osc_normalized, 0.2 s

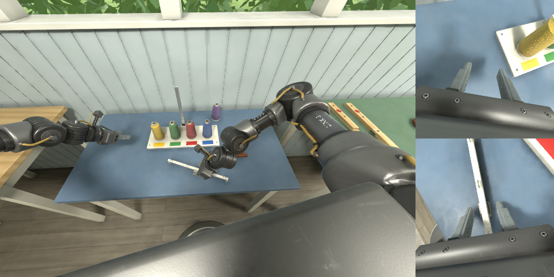R 421 -44 23, 30 45 -84, 83 -55 0, 43. L 665 287 94, 48 -43 -76, -66 -75 0, 50. Base. Head -14 52. Camera 123 -19 638, 60 -15 -79, -25 -97 0

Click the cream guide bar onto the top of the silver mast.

[0.002, 0.001, -0.015, -0.005, 0.002, 0.000, 0.94, 0.000, 0.000, 0.000, 0.000, 0.000, 0.000, 0.09, 0.000, 0.000, 0.000, 0.000, 0.000]
